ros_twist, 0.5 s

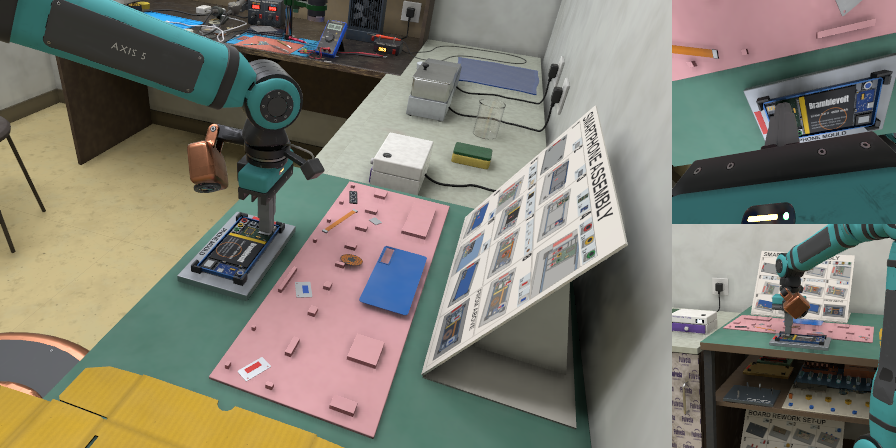R 455 344 39, 0 0 -100, 1 -100 0, 0. Camera 749 -311 523, -21 81 -55, 95 31 9

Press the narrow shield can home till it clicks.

twist: {linear: {x: -0.003, y: -0.002, z: -0.021}, angular: {x: 0.00, y: 0.00, z: 0.00}}
gripper: {position: 0.000}
